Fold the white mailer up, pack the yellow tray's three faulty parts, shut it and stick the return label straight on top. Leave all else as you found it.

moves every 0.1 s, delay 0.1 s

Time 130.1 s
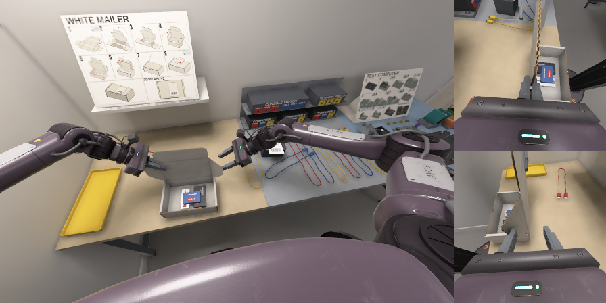C552 R491635340419557488485500599055e603569301 L438630331570570509514500401003e375558252

R471499494e482503514
R472499496e481504514
R473499497
R476499498
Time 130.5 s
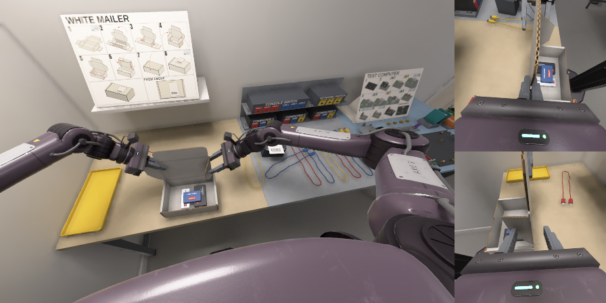C552 R479635337419557487485500599055e597571306 L438630332570570510515500401003e376558251

R486498499
hold
hold
hold
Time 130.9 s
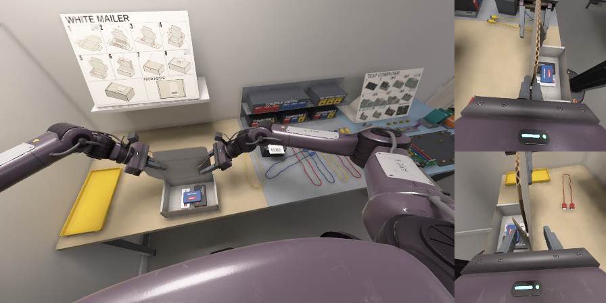C552 R472635337419557488485500599055e593573308 L439629332570570510515500401003e376558251

R501500499500500500460 L502499499500500500540
R500500499500500500460 L501499499500500500540
R500500499500501500460 L501499499500500500540
L501499499501500500540
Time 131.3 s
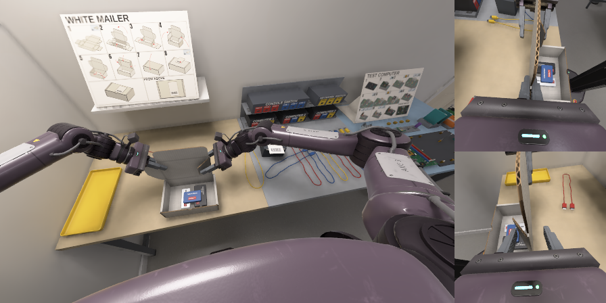C552 R472635337419557488485500599054e593573308 L439629332570570510515500401003e376558251

R501499499500500500460 L501499499500500501540
R501499499500500500467 L500499499500500501531
hold
hold
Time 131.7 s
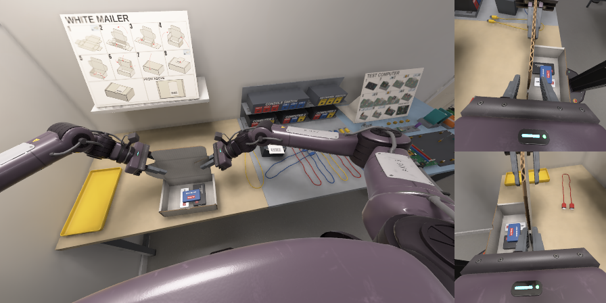C552 R472635337419557488485500599007e592573308 L439629332570571510515500401043e375558251

hold
hold
L494496498
L482491496
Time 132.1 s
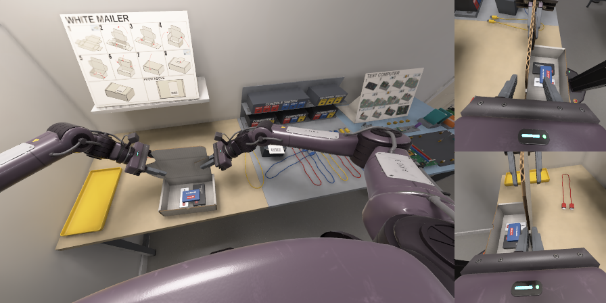C552 R472635337419557488485500599007e593573308 L438629332570571510514500401055e375558251

L471486494
L466484493
L464485495500500499500
L463488497500500497500
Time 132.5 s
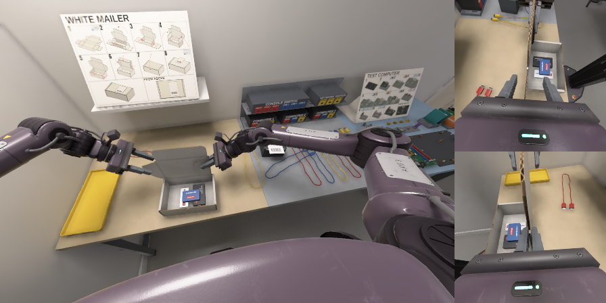C552 R472635337419557488485500599007e593573308 L425623330570571511515501401055e374555247

L467495506500500496500
L474504517501500495500
L485511527501500494500
L494515532501500494500
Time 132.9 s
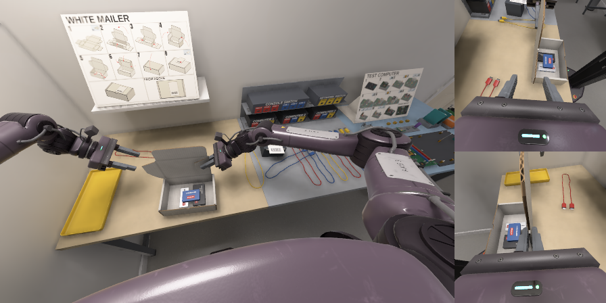C552 R472635337419557488486500599007e593573308 L411623335575565512515500401055e375554252

L505518525501500495500
L515522510501500496500
R501500498501500500500 L518521493501500496500
R501500498 L514513481
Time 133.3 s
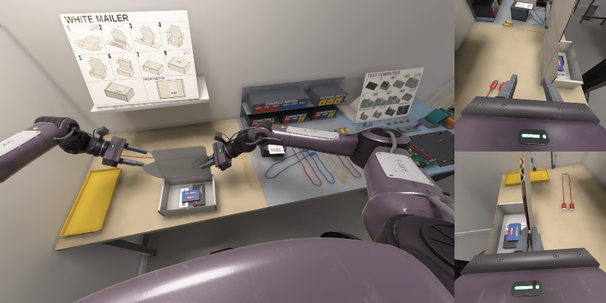C552 R472635336419557488485500599007e592573308 L414632343580559511514500401055e383558265

L510506475500499499500
L510502473e486503474
L515501476
L522500481
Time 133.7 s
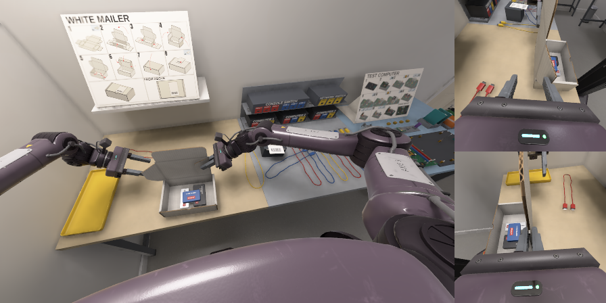C552 R473635336419557487484500599007e593573308 L419635333581557513515500401054e378562255

L526500488
L528499496
L529499501
L530499504
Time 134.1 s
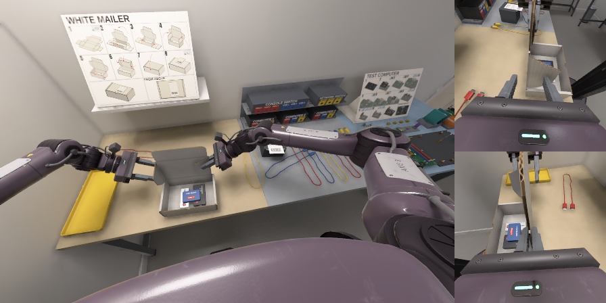C552 R472635337419557487484500599007e592573309 L429635330581558512515500401055e375564248

L529499505
L526499504
L519499503
L509499501
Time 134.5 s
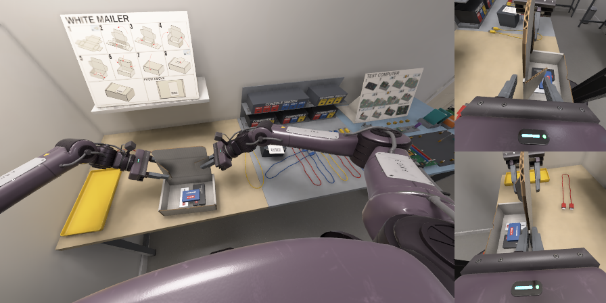C552 R472635337419557488485500599007e593573308 L441635332581557512515500401055e376567250

hold
hold
R500500498500500500540 L500499499501500500460
R500500498500500500540 L500499499501500500460
R500500498500500500540 L500499499500500500460
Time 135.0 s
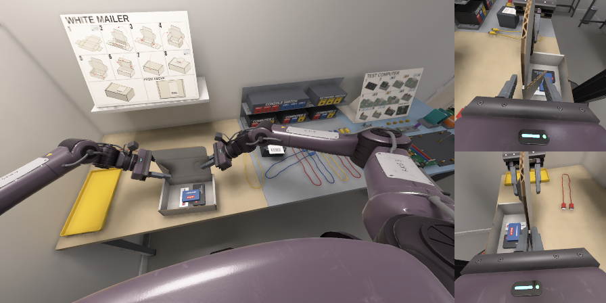C552 R472635337419557488485500599007e593573308 L442635332581557512515501401055e376567250

R500500498500500500540
R500499499500500500540
R501499500500500500533 L501500499500500500460
L501499499500500500471
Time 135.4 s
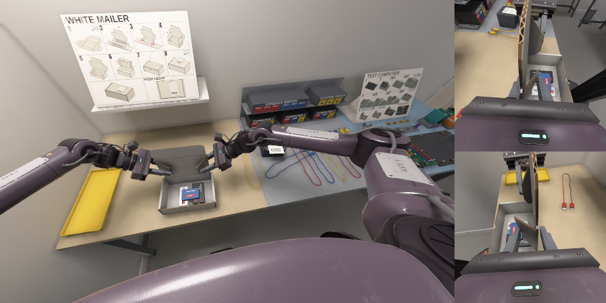C552 R472635336419557488485500599047e593573308 L442635332581557512515500401021e377567250

hold
hold
hold
R507498501
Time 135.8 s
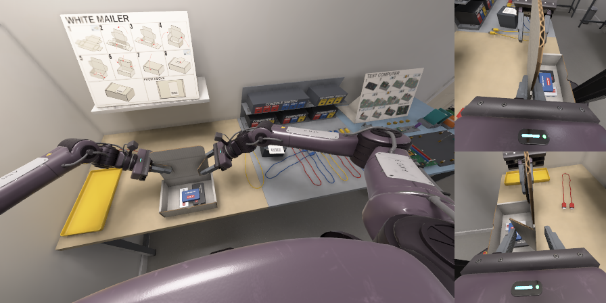C552 R473635337419557488485500599060e593573308 L442635332581557512515500401009e377567250

R519497503500499500500
R529497506500498500500
R533497506500497500500
R530492510500498499500
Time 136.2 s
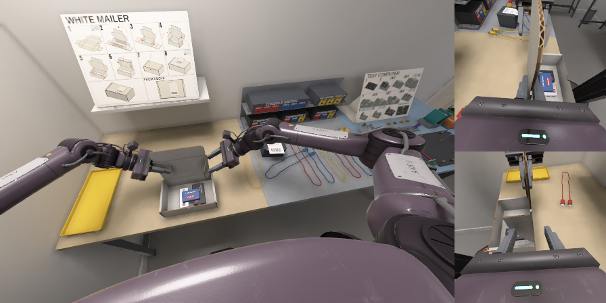C552 R481634339419558486483500599059e597571306 L442635332581557512515500401009e377567250

R524485517501498496500
R517477526502499492500
R510469534502499489500
R501464536502500485500e470468524
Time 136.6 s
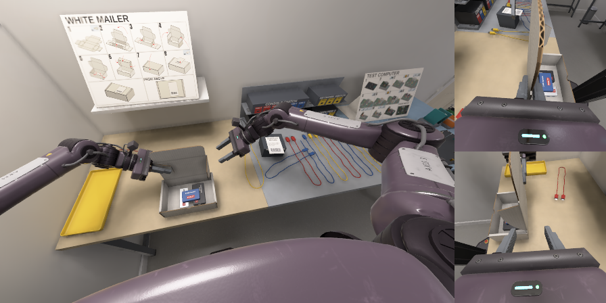C552 R491627348425564486481500598059e599565306 L442635332581557512515500401009e376567250

R490460532503500481500
R477461521505500477500
R463465509505500475500
R453474499505500477500
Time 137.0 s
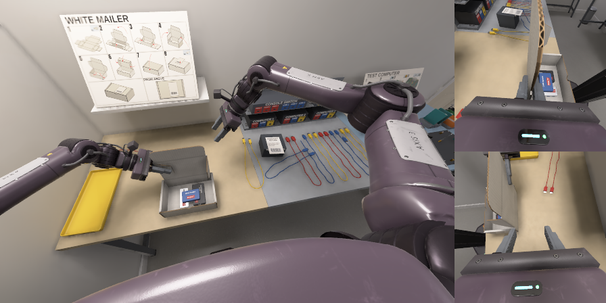C552 R484610361447584490481500598059e582550317 L442635332581557512514500401009e376567250

R448486490504500483500e421469507
R447496485502500488500e428476498
R449502484502500492500e433488493
R453504484502500494500e439496489
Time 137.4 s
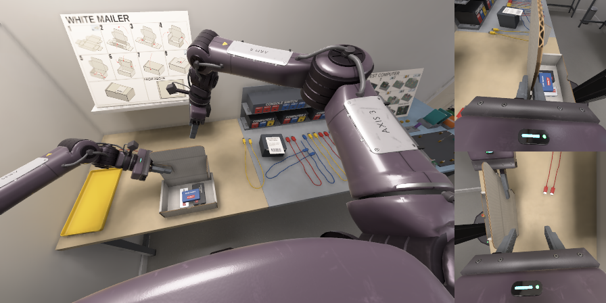C552 R462605357469595494481500598059e550535320 L442635332581557512515500401009e377567250

R459504485501500496500
R469502483501500498500
R482501476
R493501471500500500500
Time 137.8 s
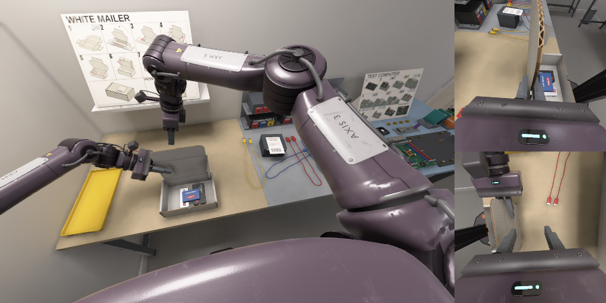C552 R445607350474597495481500598059e529534316 L442635332581557512515500401009e377567250

R499502469
R501506470
R503513472
R503520473
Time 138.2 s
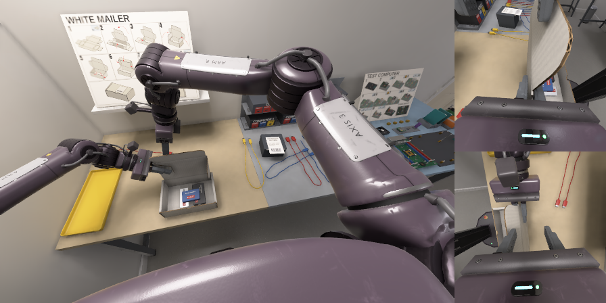C552 R444608338474597496481500598059e532535317 L442635331581558512514501401009e377567250

R504526477
R502528484
R501527491
R501521495
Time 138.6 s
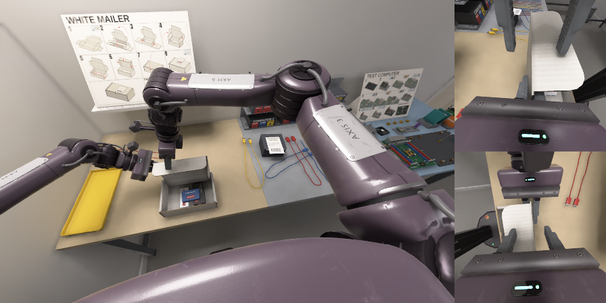C552 R445619330475597495481500598059e535541319 L442635331581558512514501401009e377567250

hold
R502501499
R502493500
R501487500
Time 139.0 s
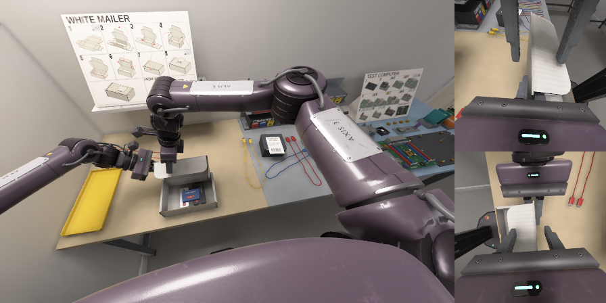C552 R445621330474597495481500598059e535543320 L442635332581558511514500401009e377567251

R501486500e498489498
R501489500e497491498
hold
hold
